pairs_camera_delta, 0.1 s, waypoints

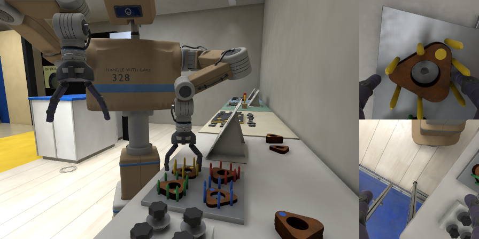R -280 -9 569, 0 99 17, 98 -4 21, 126, tips 0 -74 146, 0 74 147. L 15 185 779, 0 99 17, 100 0 -4, 105, tips 0 59 146, 0 -63 147. Base. Camera 352, 0 -99 -17

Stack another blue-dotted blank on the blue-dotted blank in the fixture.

R: position x=-1 y=+0 z=+0 rotation rx=-0.1 ry=+0.0 rz=+0.0 index index_x=+0 index_y=+0 index_z=+0 | L: position x=+3 y=-33 z=-7 rotation rx=-0.1 ry=-0.7 rz=+0.1 grip=-14 thumb thumb_x=+0 thumb_y=-9 thumb_z=+1 index index_x=+0 index_y=+13 index_z=+2 | base forward=+0 left=+0 turn_left=-0.1
